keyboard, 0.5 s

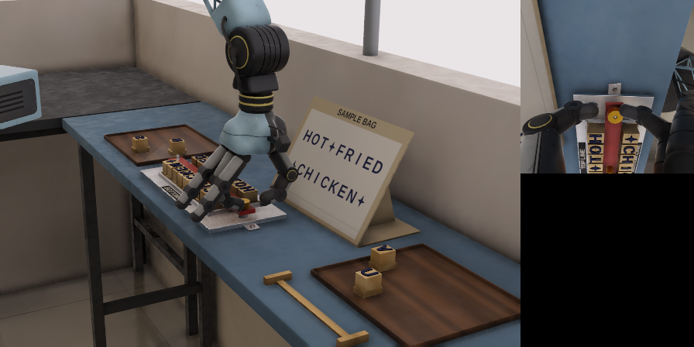R -11 500 1277, -3 100 -1, -89 -3 -46, 31, tips 0 -25 157, 30 122 159, 0 29 161, -30 125 157. Camera 535, 0 33 95, 100 0 0

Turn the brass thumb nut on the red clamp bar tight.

> a38 w8 x5 thumb 0 -4 2 middle 0 -3 -2
